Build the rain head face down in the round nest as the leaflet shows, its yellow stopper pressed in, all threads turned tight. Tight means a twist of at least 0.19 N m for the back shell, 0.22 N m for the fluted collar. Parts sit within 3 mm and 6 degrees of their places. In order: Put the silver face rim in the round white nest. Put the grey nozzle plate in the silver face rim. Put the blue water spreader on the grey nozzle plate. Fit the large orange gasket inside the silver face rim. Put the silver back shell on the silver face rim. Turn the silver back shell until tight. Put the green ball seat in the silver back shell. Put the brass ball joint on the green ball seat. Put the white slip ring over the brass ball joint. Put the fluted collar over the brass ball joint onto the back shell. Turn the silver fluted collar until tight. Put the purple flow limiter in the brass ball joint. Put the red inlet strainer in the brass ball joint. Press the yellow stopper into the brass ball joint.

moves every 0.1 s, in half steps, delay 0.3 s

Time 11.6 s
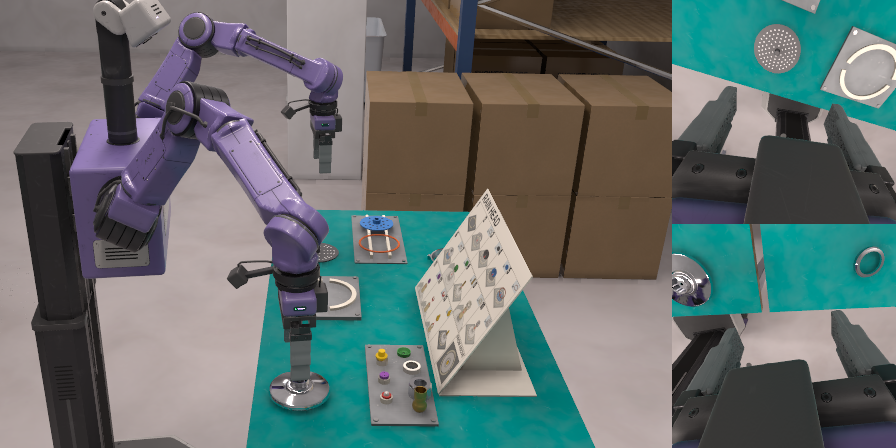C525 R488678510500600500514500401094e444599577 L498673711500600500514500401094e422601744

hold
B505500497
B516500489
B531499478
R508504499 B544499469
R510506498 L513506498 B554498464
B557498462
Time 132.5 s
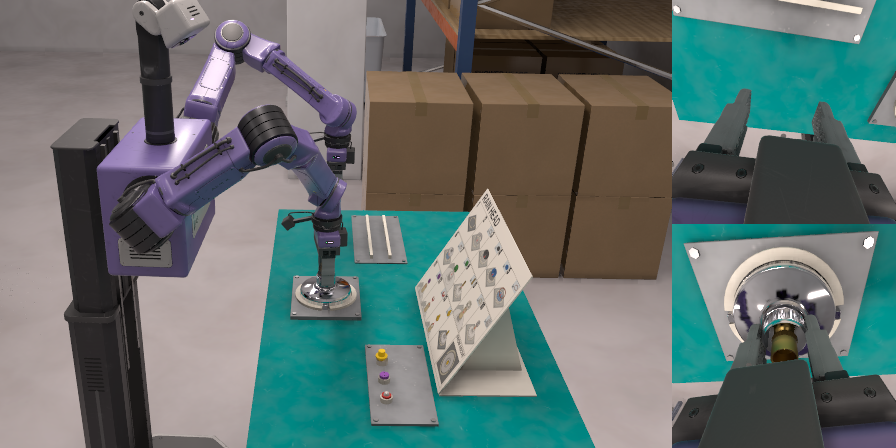C525 R501723656500600500503500400043e472615598 L507700731500600500495500400066e440609766

hold
hold
hold
R500500500500504500500
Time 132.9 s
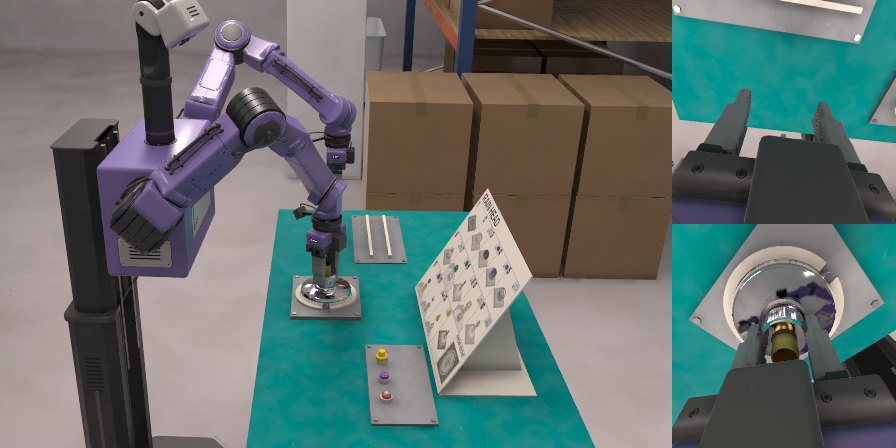C525 R501723656500600500439500421044e466610606 L507700732500600500495500400066e439609766

hold
R500500500500502500511
hold
hold
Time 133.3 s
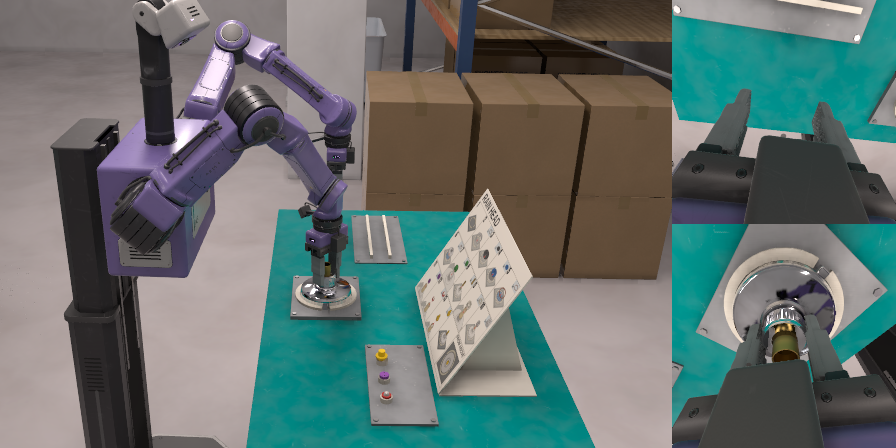C525 R501723656500600500432500427043e465610607 L507700731500600500495500400066e439609766

hold
hold
hold
R500480500e498492487
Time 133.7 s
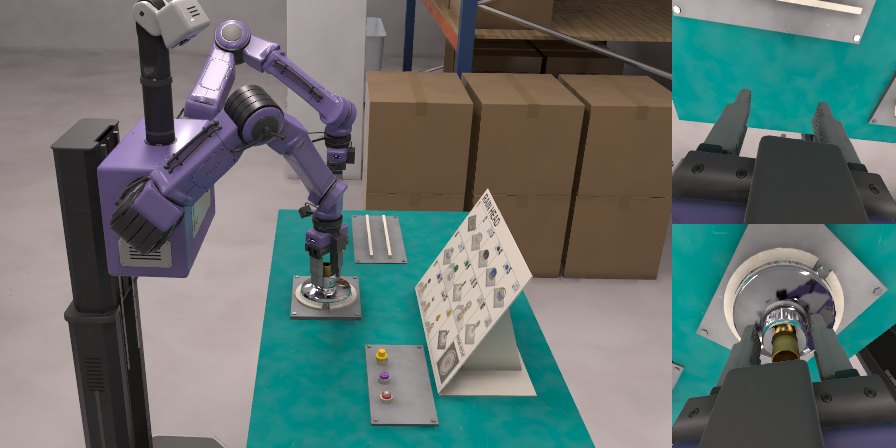C525 R501723656500600500431500428054e465610607 L507700731500600500495500400066e439609766

R498456499e490482478
R501432496500498500500
R503424487500496500500
R514434459500490500500
R526456427500482500500
R538478395500474500500e504498408
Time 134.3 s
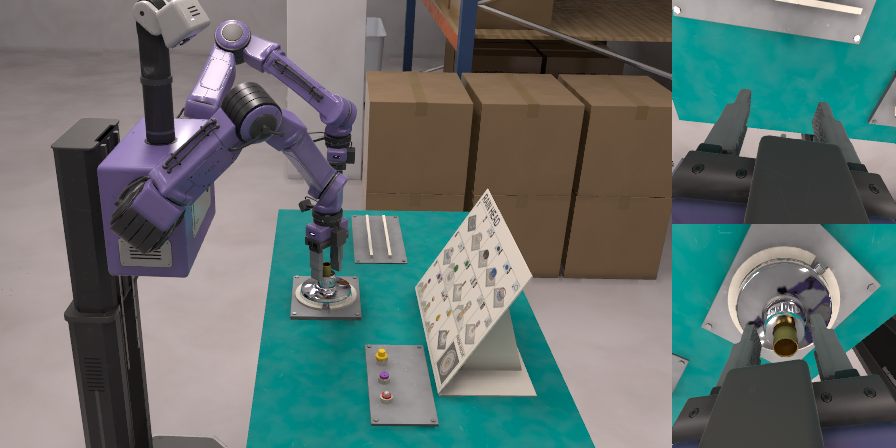C525 R501718656500600500431500427054e464608605 L507700731500600500495500400066e439609766

R544496377500470500500e509508396
R548506366499470502500e508518393
R548514364499468502500e507522397
R548516364499468502500e503528399
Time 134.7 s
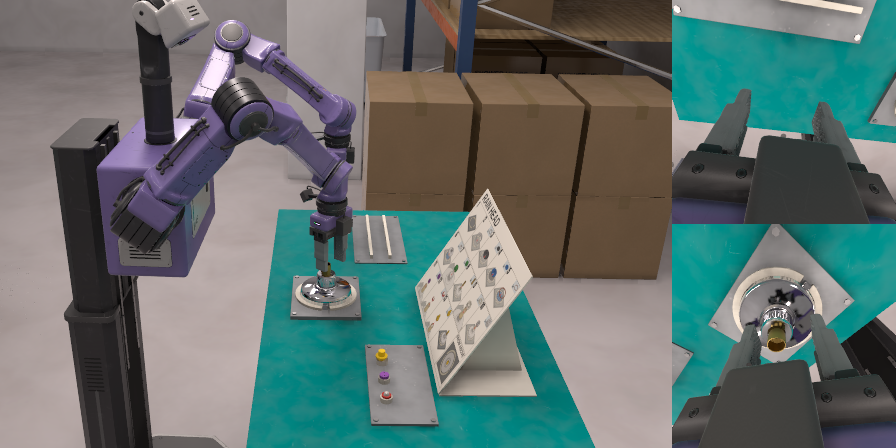C525 R504709647501600500437501422054e461604595 L507700732500600500495500400066e439609766

R548518364500468500500e501530402
R548518364500468500500e495536405
R549518362498468499500e494538410
R549518362498468499500e493544414
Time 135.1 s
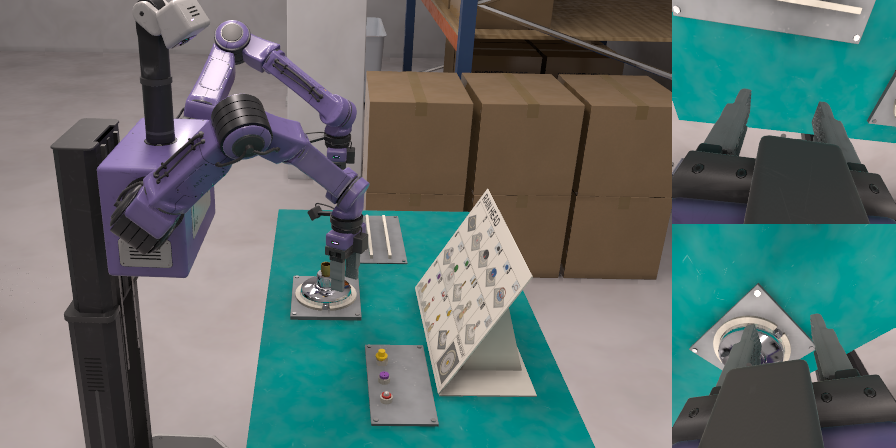C525 R512711626500600500452500412054e462607578 L507700731500600500495500400066e439609766

R549520365498468499500e490546420
R549524365497468500500e492552427
R546530368497470500500
R542540380498472499500
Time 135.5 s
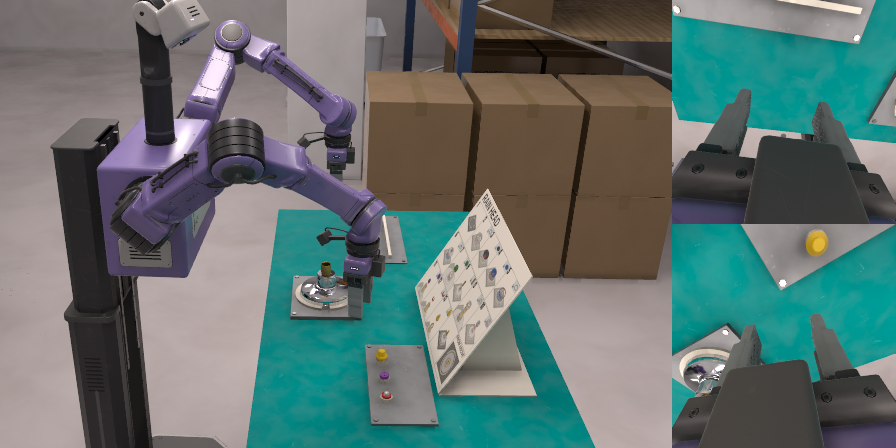C525 R519713604500600501468501405054e461613562 L507700731500600500495500400066e439609766

R536550398500474500500
R524552430500480500500
R514546459498486499500
R507530482
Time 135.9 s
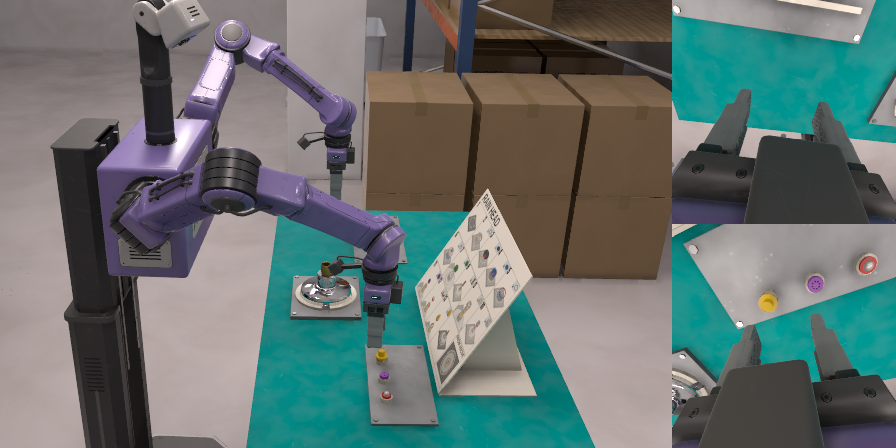C525 R526718583500600500485500401054e460622551 L507700731500600500495500400066e439610766

hold
hold
R500502500500500500500
hold
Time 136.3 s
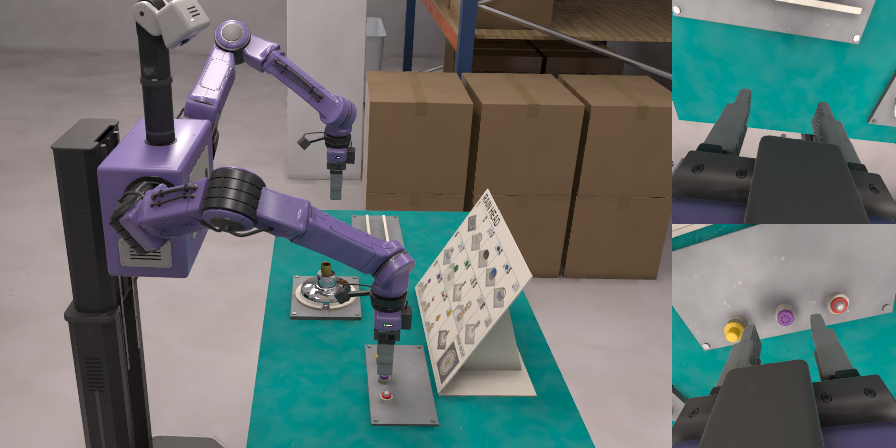C525 R529725574500600500494500400054e461627548 L507700731500600500495500400066e439609766

R500500500
R500502500500500500480
R500512500
R500524500
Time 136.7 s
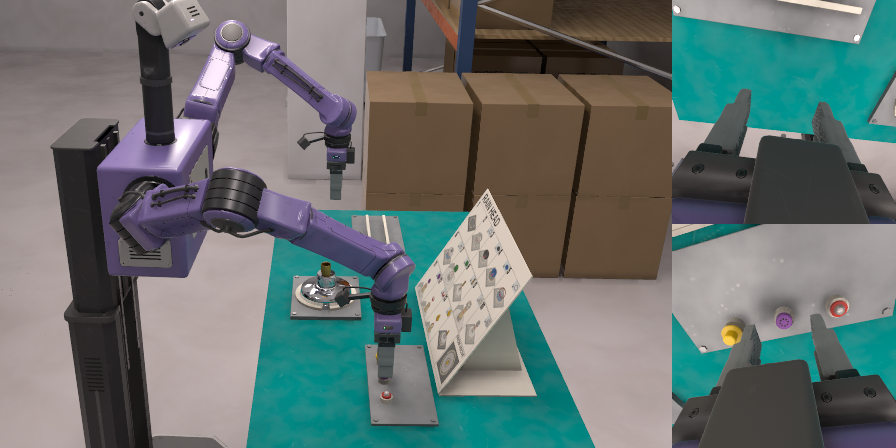C525 R529726574500600500495500400054e462628548 L507700731500600500495500400066e439609766

R500530500
R500528500e508516499
R500520500e505514497
hold
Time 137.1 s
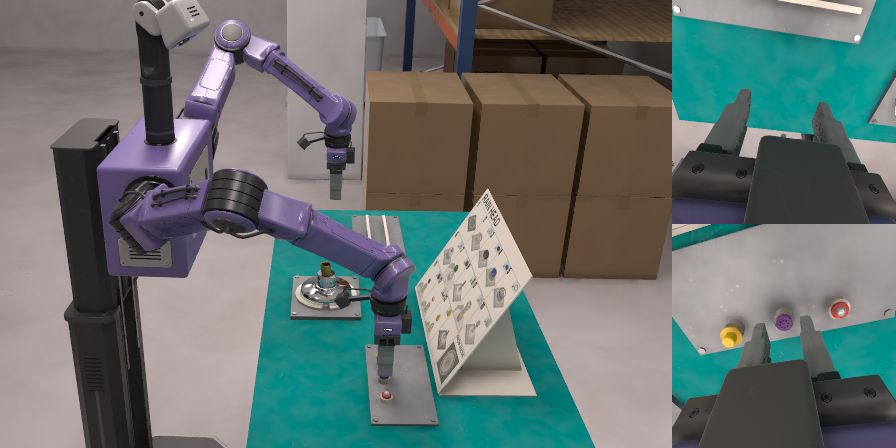C525 R529728574500600500495500400034e462628549 L507700731500600500495500400066e439609766

hold
hold
hold
R500500500500500500478
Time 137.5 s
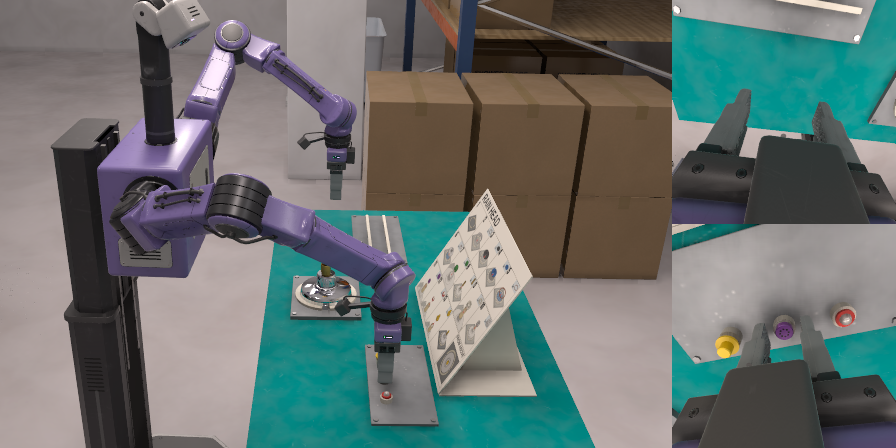C525 R529731574500600500495500400034e464631549 L507700731500600500495500400066e439609766

hold
hold
hold
R499492502
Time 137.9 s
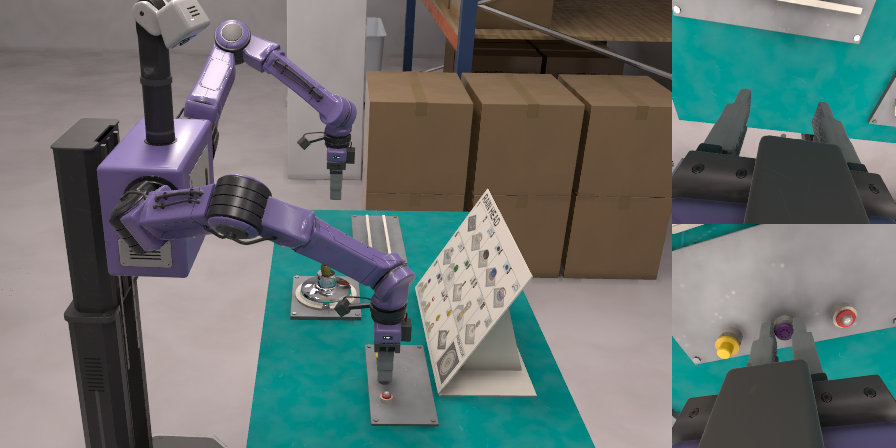C525 R529731574500600500495500400018e464631548 L507700731500600500495500400066e439609766

R499480502
R496458510
R489430525
R480414554
R467414586e480444523
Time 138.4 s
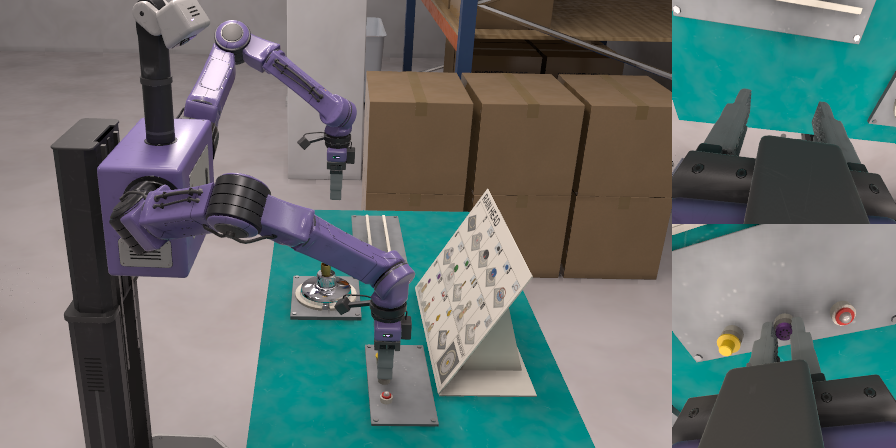C525 R529730574500600500495500400018e463630548 L507700731500600500495500400066e439609766

R459430610e490448536
R452448628e499452547
R448466635e508456558
R447476640e513460567
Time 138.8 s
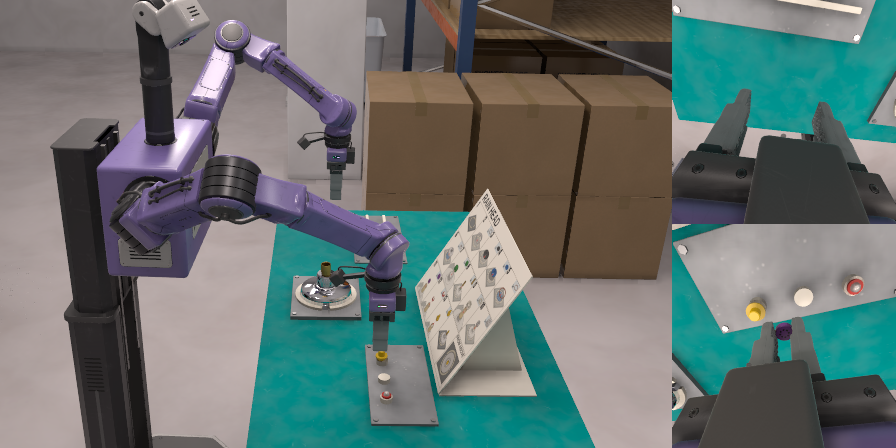C525 R526717583501600500495500400018e460623550 L507700731500600500495500400066e439609766

R447482642e516464573
R447486642e517468578
R446486644e517472584
R446486644e513476588
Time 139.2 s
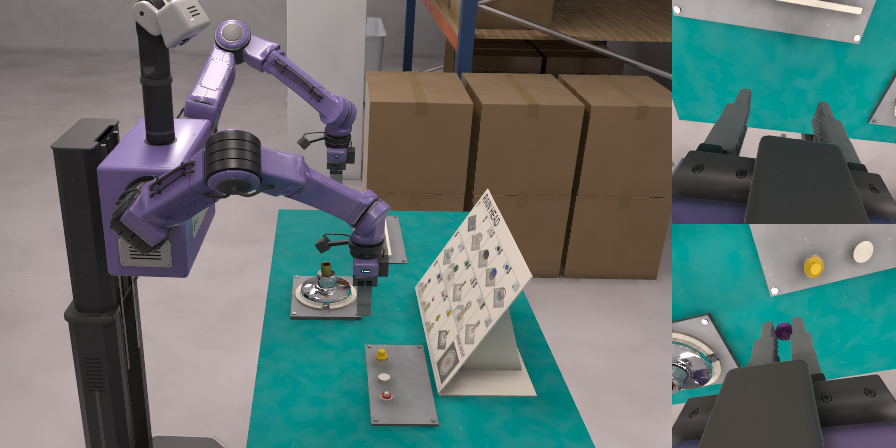C525 R519711604500600499495499400018e461615559 L507700731500600500495500400066e439609766

R446488644e512480593
R444490643e509484596
R448492635e509490596
R452498625e507496589
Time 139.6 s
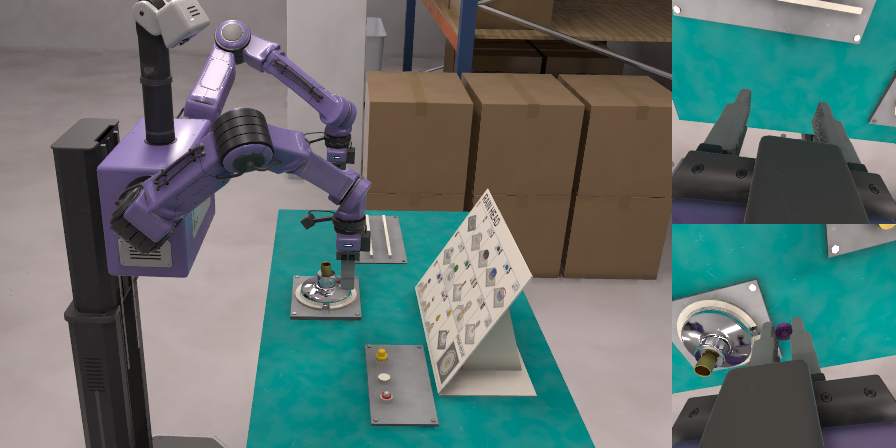C525 R511709627500600499495499400018e464610572 L507700731500600500495500400066e440609766

R461506602
R472514571
R484516542
R493512520
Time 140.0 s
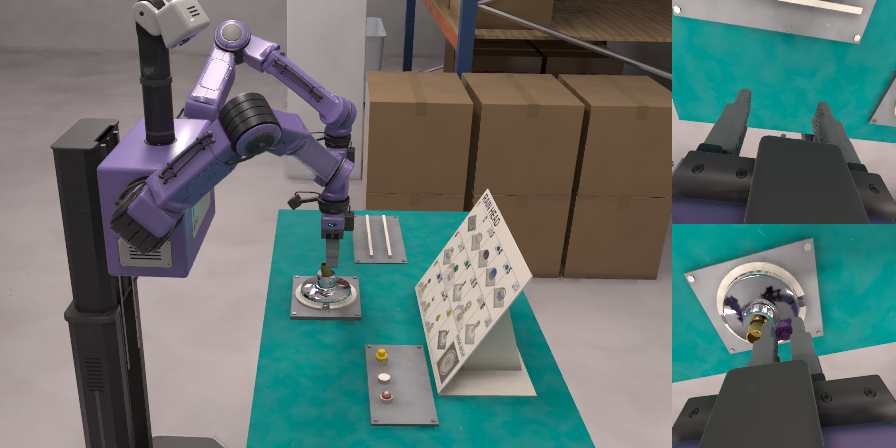C525 R503708649500600499495499400018e465608587 L507700731500600500495500400066e439609766

hold
hold
hold
R500504500
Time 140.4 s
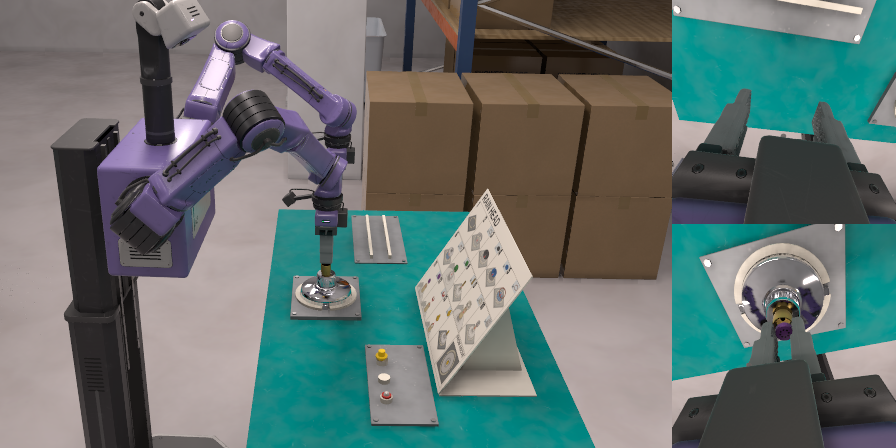C525 R501710656500600500495500400018e466609595 L507700731500600500495500400066e439609766

R500508500
R498510499
R498510499
R498510499
R500510500
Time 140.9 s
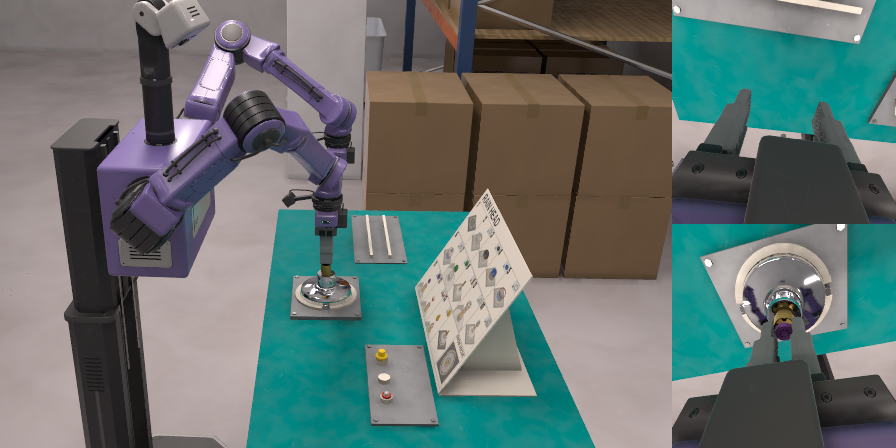C525 R501711656500600500495500400018e467609595 L507700731500600500495500400066e439610766

hold
hold
hold
R500500500500500500512
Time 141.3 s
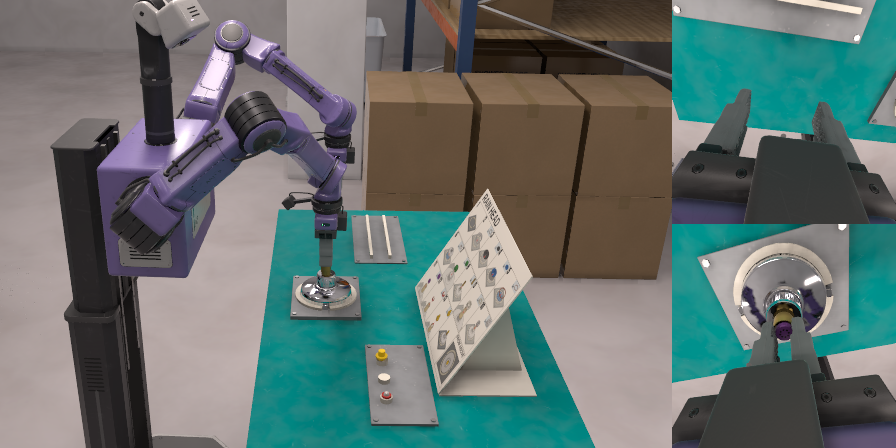C525 R500713656500600500495500400018e467610596 L507700731500600500495500400066e439610766

hold
hold
hold
hold
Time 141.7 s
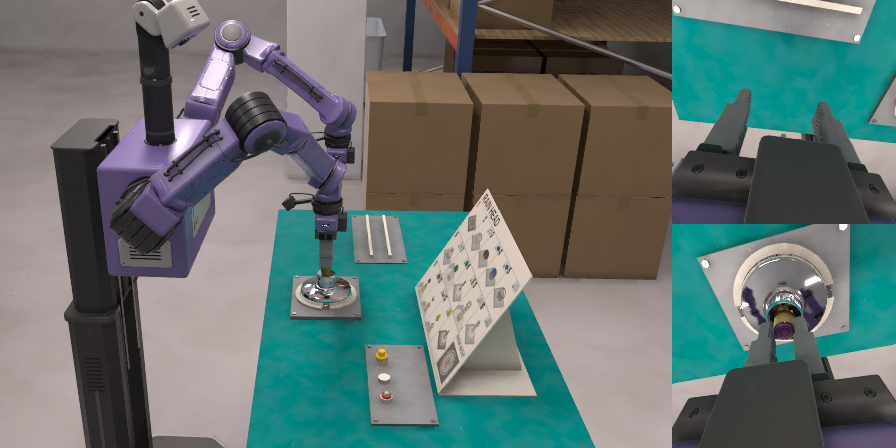C525 R501713656500600500495500400030e467610596 L507700731500600500495500400066e439610766

hold
R503486487
R509476471
R520472438
R529480406e489492421
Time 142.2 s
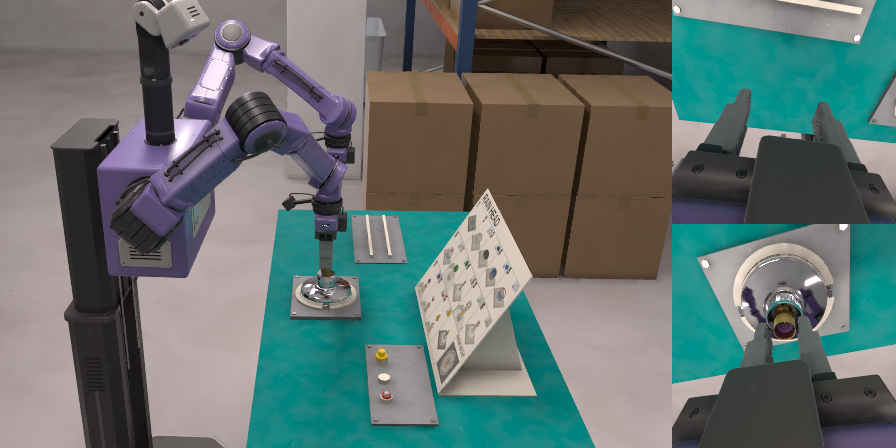C525 R501713656500600500495500400030e467610596 L507700731500600500495500400066e439610766

R536492380e492500406
R541500368e489506400
R542508364e486512403
R540510363e484516406
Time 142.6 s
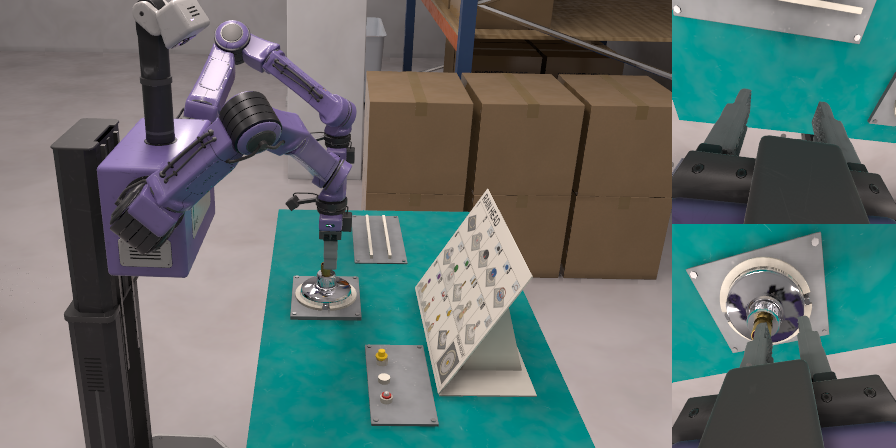C525 R504709646500600500495500400030e465608589 L507700732500600500495500400066e439610766

R540512363e483520410
R542514361e482524415
R542514361e480528419
R543514362e479530423
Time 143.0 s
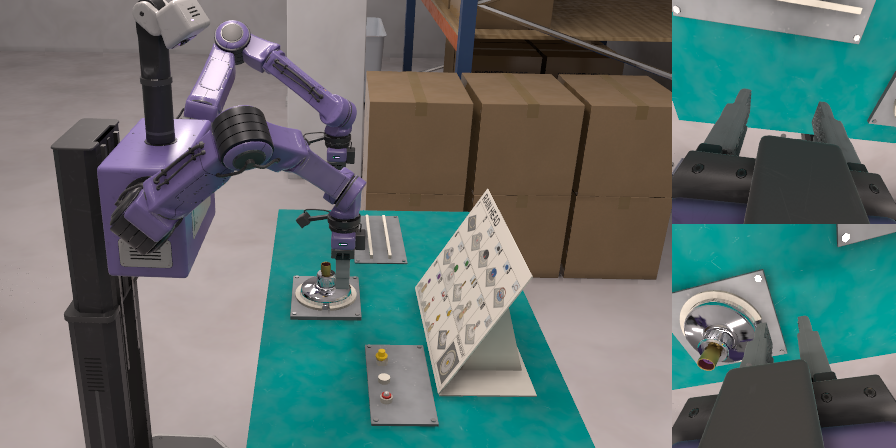C525 R510710625500600500495500400030e463610573 L507700731500600500495500400066e439610766

R543514362e478532428
R543514362e480536432
R542514361e480538438
R542516361e482538445
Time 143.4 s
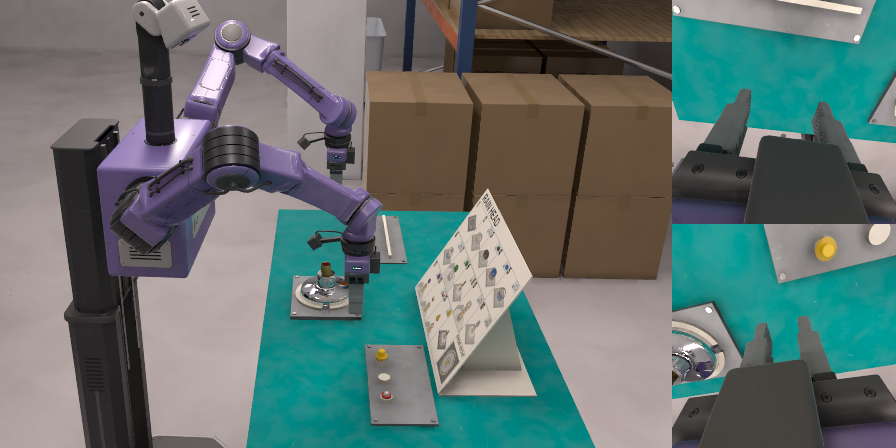C525 R517712603500600501495501400030e460614560 L507700731500600500495500400066e439610766

R542522361e487542451
R541528365e493544459
R537536378e501546466
R531546397
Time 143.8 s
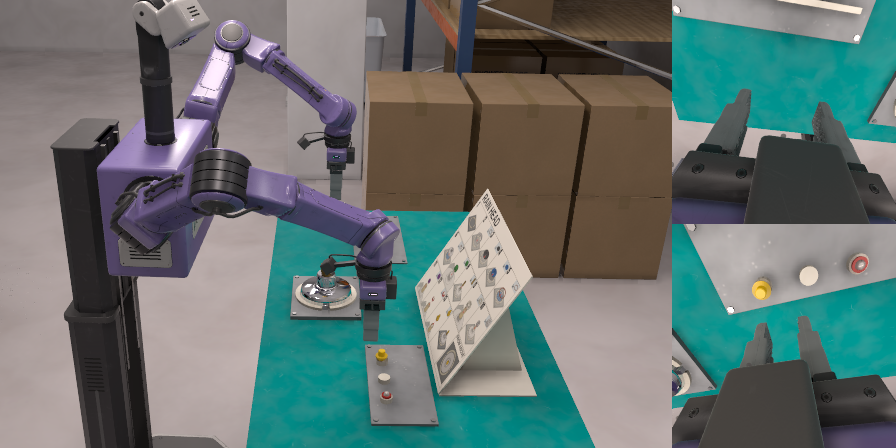C525 R523715581500600501495501400030e456620549 L507700731500600500495500400066e439609766

R522548429
R513544458
R506528481
R502514494
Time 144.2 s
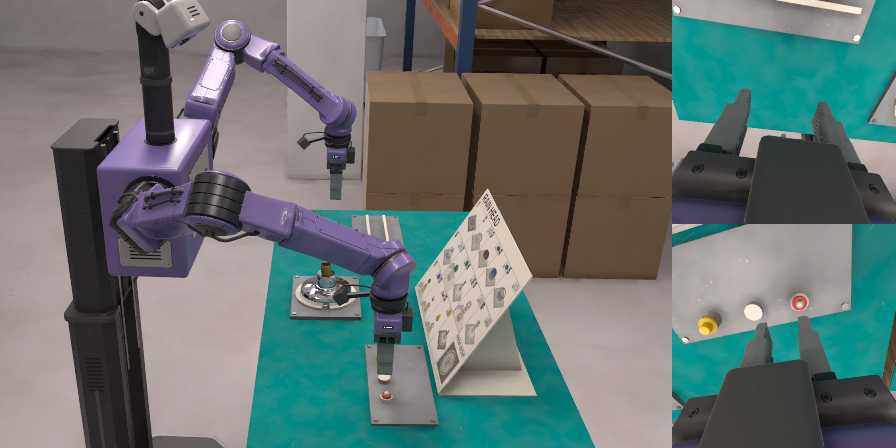C525 R529720562500600500495500400030e456627543 L507700731500600500495500400066e439609766

hold
hold
hold
R500514500
